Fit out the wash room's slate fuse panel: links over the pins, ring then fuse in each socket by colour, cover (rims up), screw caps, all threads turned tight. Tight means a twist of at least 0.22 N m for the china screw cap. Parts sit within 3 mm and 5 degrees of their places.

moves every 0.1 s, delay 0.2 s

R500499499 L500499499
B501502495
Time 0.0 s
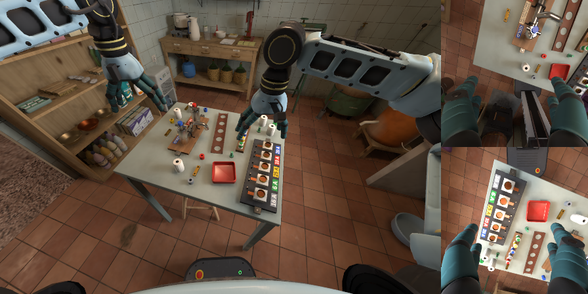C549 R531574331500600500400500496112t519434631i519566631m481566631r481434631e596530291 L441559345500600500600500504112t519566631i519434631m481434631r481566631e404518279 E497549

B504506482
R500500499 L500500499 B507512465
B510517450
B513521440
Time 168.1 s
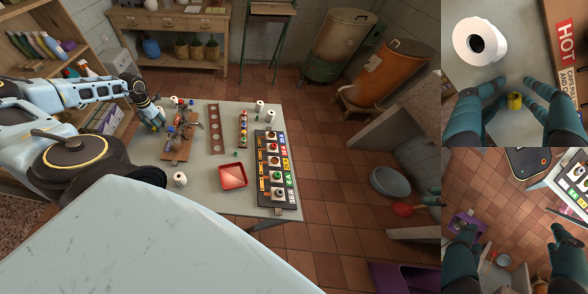C557 R615571255500600500446500584112t519434631i519566631m481566631r481434631e617539182 L425631366501600501590499456024t519521631i519481631m481479631r481521631e394545301 E535557

Lt500498500i500505499m500504499r500496499
Lt500495498i500510496m500509497r500490497
Lt500492497i500515494m500515494r500485494
Li500513494m500515494r500485494
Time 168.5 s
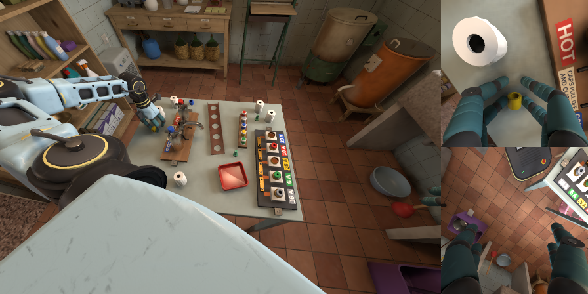C557 R615571255500600500446500584112t519434631i519566631m481566631r481434631e617539182 L425631366501600501590499456010t519515630i519488629m481483630r481517630e394545301 E535557

Li500508497
Lt500506503i500488505m500500501r500500501
L500497499501500500500
L500494498504500499500m500501501
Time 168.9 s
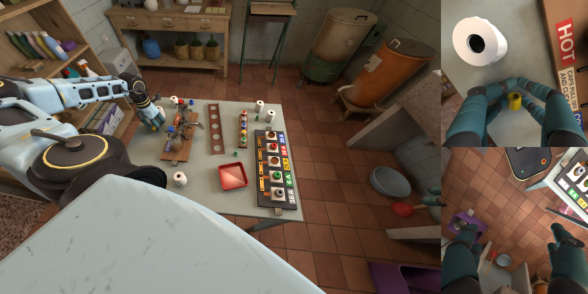C557 R615571255500600500446500584112t519434631i519566631m481566631r481434631e617539182 L425631366501600501590499456001t519512629i519495627m481483630r481517630e394545301 E535557

L499491498508500496500
L499491497514500493500r500498500
L498491496520499491500m500503500e486495463
L498492496523499489500m500503499e486494457
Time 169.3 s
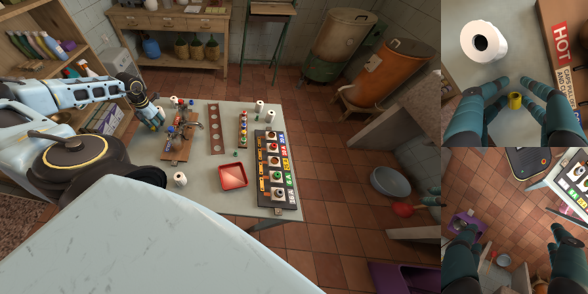C557 R615571255500600500446500584112t519434631i519566631m481566631r481434631e617539181 L425628366505599510590500455016t519516631i519484631m481482632r481518632e392543296 E535557

L498493495525499487500r500497499e488495454
L498494495526499487500m500503499e491497455
L498495495527499487500m500503499r500496499
L498496495527499487500
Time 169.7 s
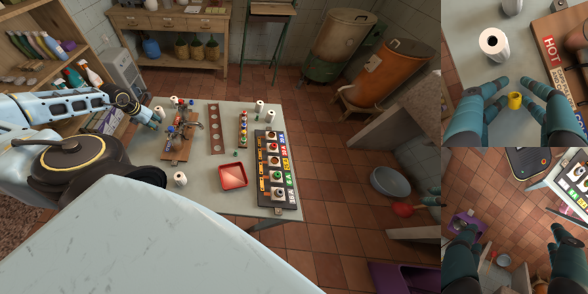C557 R615571255500600500446500584112t519434631i519566631m481566631r481434631e617539182 L424626365518591538590500457017t519517631i519484631m481482632r481518632e388541281 E535557

L497497494526499487500r500496499
L498498494526499487500m500504499
L498499494527499488500
L498500495525499489500m500504498r500495498
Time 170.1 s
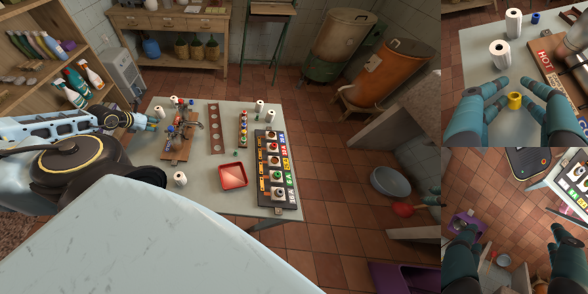C557 R615571255500600500446500584112t519434631i519566631m481566631r481434631e617539182 L424624364530570565591500458017t519517631i519484631m481482632r481518632e387542269 E535557

L498501495522499490500
L499503496517499492500
L499506497511500495500m500505498
L500507499506500497500
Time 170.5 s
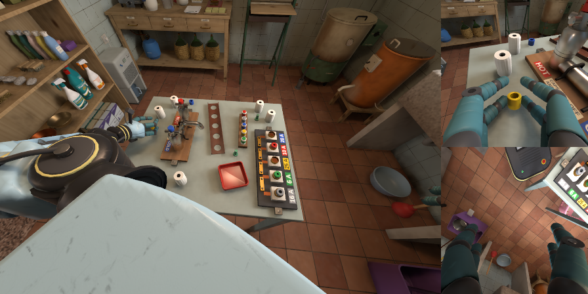C557 R615571255500600500446500584112t519434631i519566631m481566631r481434631e617539182 L423624363536544582591500460017t519517631i519484631m481482631r481517631e387547265 E535557

L500506499
hold
Lm500505499
Lm500506499r500495498
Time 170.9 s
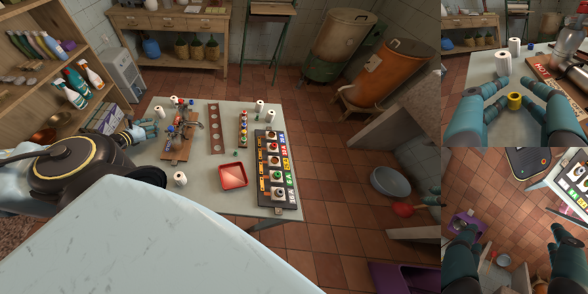C557 R615571255500600500446500584112t519434631i519566631m481566631r481434631e617539182 L424626363537540584591500459017t519517631i519484631m481483631r481517631e387549266 E535557

Lr500494498
hold
hold
Lt500508500i500492500m500497499r500503499
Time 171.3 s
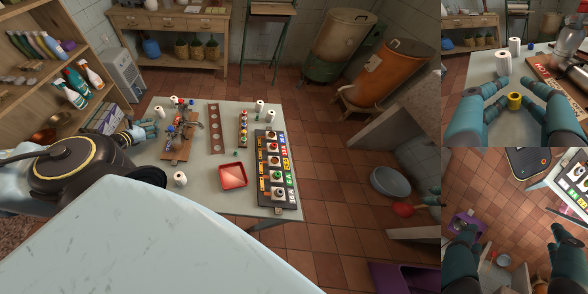C557 R615571255500600500446500584112t519434631i519566631m481566631r481434631e617539182 L423626363537540584591500459017t519517631i519484631m481483631r481517631e387549266 E535557

Lm500496498r500505499
Lm500495498r500505499
Lm500495500r500505500
Lr500503501
Lr500502501
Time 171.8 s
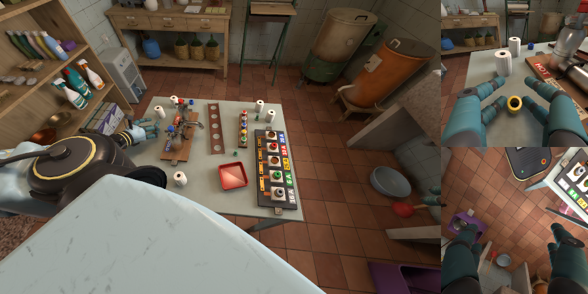C557 R615571255500600500446500584112t519434631i519566631m481566631r481434631e617539182 L423626363537540584591500459031t519524631i519476631m481479630r481522630e387549266 E535557

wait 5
L500497499
L500493499499500501500
L499488500498500501500
L499485500494500503500
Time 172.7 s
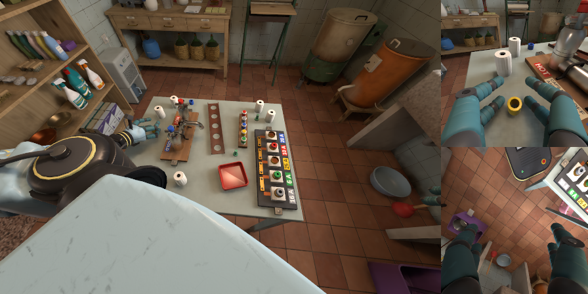C557 R615571255500600500446500584112t519434631i519566631m481566631r481434631e617539182 L424625363537541583591500459032t519524631i519476631m481476631r481524631e387549265 E535557

L500484499490500505500
L500486499486500506500
L500489499483500507500
L500492499484500507500
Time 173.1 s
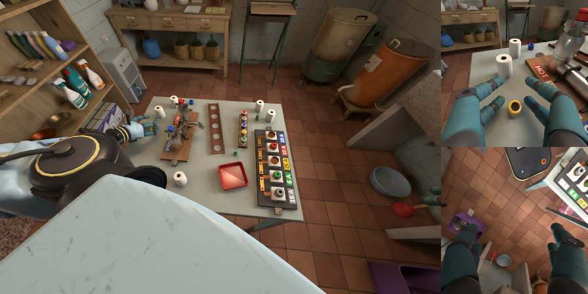C557 R615571255500600500446500584112t519434631i519566631m481566631r481434631e617539182 L423621363535549580591500460032t519524631i519476631m481476631r481524631e387543264 E535557

L501495499487500506500
L500497499
L500498499497500501500
hold
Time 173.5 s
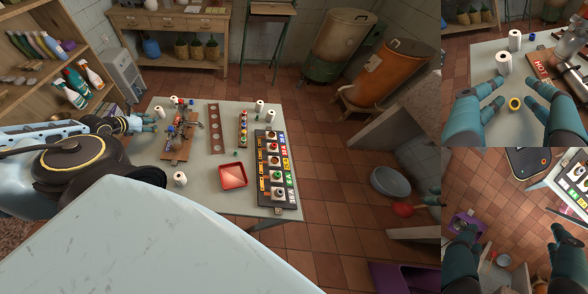C557 R615571255500600500446500584112t519434631i519566631m481566631r481434631e617539182 L423619363531565569591500460032t519524631i519476631m481476631r481524631e387538265 E535557

hold
L500499499500500500500
hold
hold
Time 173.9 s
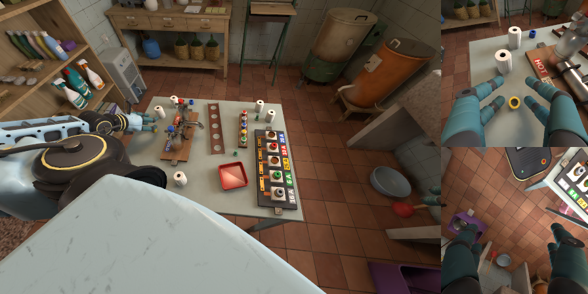C557 R615571255500600500446500584112t519434631i519566631m481566631r481434631e617539182 L423618363530567568591500459032t519524631i519476631m481476631r481524631e387537266 E535557

L499500498494500503500
L498501497487500506500
L497502495475501511500
L496502492464501516500
L497503490457501519500
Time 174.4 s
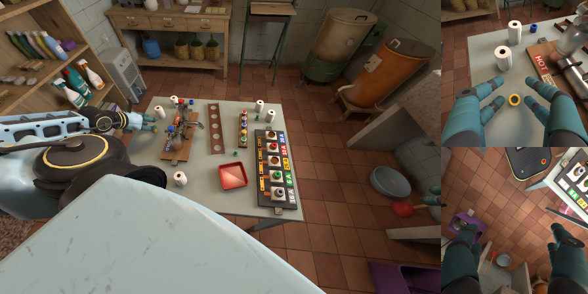C557 R615571255500600500446500584112t519434631i519566631m481566631r481434631e617539182 L422619361524581553591500459032t519524631i519476631m481476631r481524631e388534270 E535557

L497502490456501520500
L498502492464501517500e508509549
L499501494474501512500e507513537
L499500496486500507500
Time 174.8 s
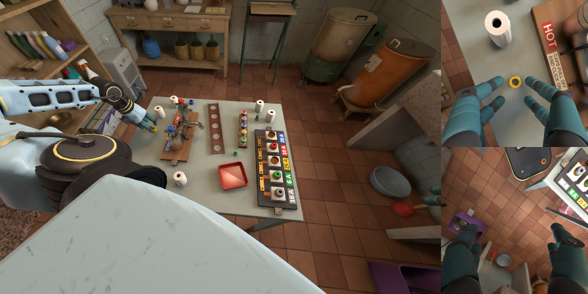C557 R615571255500600500446500584112t519434631i519566631m481566631r481434631e617539182 L421621357506599513591500458032t519524631i519476631m481476631r481524631e390533287 E535557

hold
L500499498
hold
hold
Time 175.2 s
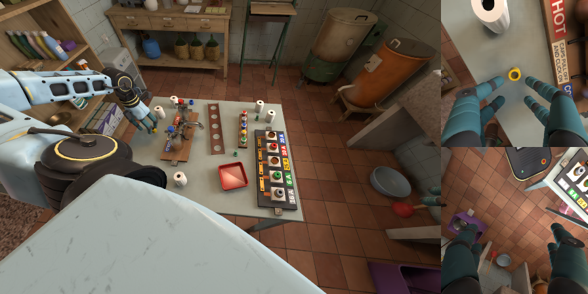C557 R615571255500600500446500584112t519434631i519566631m481566631r481434631e617539182 L421621356500600500591500458032t519524631i519476631m481476631r481524631e392535292 E535557

hold
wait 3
L500504499
L499509499
L499515498
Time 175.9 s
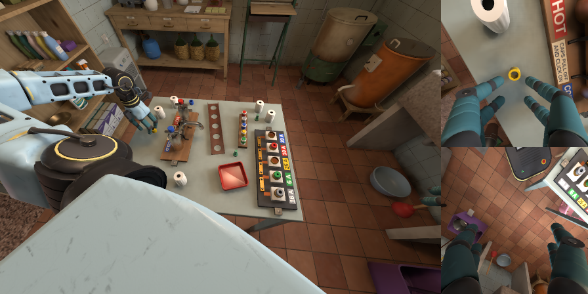C557 R615571255500600500446500584112t519434631i519566631m481566631r481434631e617539182 L421621356500600500591500458032t519524631i519476631m481476631r481524631e392535293 E535557

L499518498
L499516498
L500512499
L500506499500500500500
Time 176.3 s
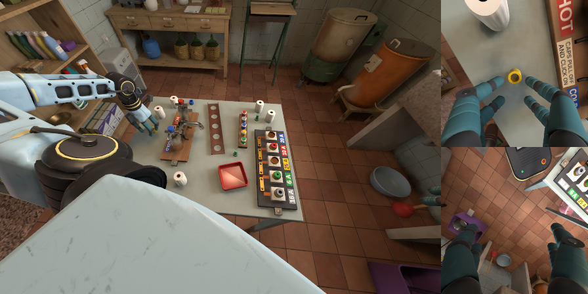C557 R615571255500600500446500584112t519434631i519566631m481566631r481434631e617539182 L420627356500600500591500458032t519524631i519476631m481476631r481524631e392536295 E535557

hold
hold
hold
Lt500495500i500505500m500504501r500495500
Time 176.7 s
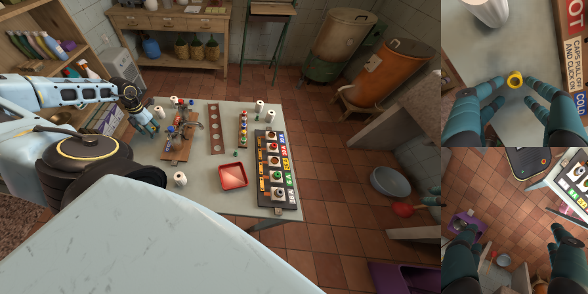C557 R615571255500600500446500584112t519434631i519566631m481566631r481434631e617539182 L420629356500600500591500458032t519524631i519476631m481476631r481524631e392537295 E535557

hold
Lt500495500i500505500m500504500r500495500
Lt500495500i500505500m500505500r500495500
Lt500497500i500505499m500505499r500495499
Lt500498500i500503500m500503500r500497500
